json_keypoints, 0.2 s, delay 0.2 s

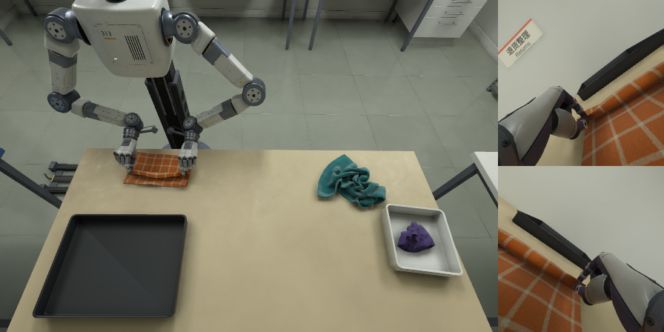R 412 -66 30, 64 -3 -77, 77 -4 64, 0, tips 16 42 122, 16 57 124, 7 45 63, -10 43 56, -22 41 51. L 424 177 30, 64 -3 -77, -77 4 -64, 0, tips 16 -39 123, 18 -54 125, 7 -45 63, -10 -42 56, -22 -42 51. Base. Camera 1000 444 992, -54 1 -84, 0 100 2
{"right": {"points": [335.0, -62.2, 121.8, 404.1, -65.6, 23.3, 419.5, -66.4, 36.1], "thumb": [15.6, 42.0, 122.1], "index": [16.1, 56.9, 124.1], "middle": [6.9, 44.8, 62.8], "ring": [-10.0, 42.7, 55.8], "little": [-21.7, 41.5, 51.2]}, "left": {"points": [347.4, 181.4, 122.2, 416.5, 177.7, 23.7, 431.9, 176.9, 36.5], "thumb": [16.3, -38.9, 123.4], "index": [17.9, -53.8, 124.7], "middle": [6.7, -44.8, 63.2], "ring": [-10.3, -42.5, 56.4], "little": [-21.9, -41.6, 51.0]}, "base": [0.0, 0.0, 0.000]}

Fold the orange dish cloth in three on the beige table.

{"right": {"points": [334.9, -62.2, 121.8, 404.0, -65.6, 23.3, 419.4, -66.4, 36.2], "thumb": [14.7, 34.9, 124.1], "index": [15.4, 58.9, 125.2], "middle": [5.9, 42.8, 71.2], "ring": [-10.0, 40.7, 61.8], "little": [-20.7, 39.5, 56.2]}, "left": {"points": [347.3, 181.5, 122.2, 415.2, 177.8, 22.7, 433.0, 176.9, 37.6], "thumb": [14.6, -33.8, 124.4], "index": [14.9, -60.2, 125.7], "middle": [5.7, -43.7, 73.2], "ring": [-10.3, -41.1, 62.8], "little": [-20.8, -39.6, 59.4]}, "base": [0.0, 0.1, 0.000]}
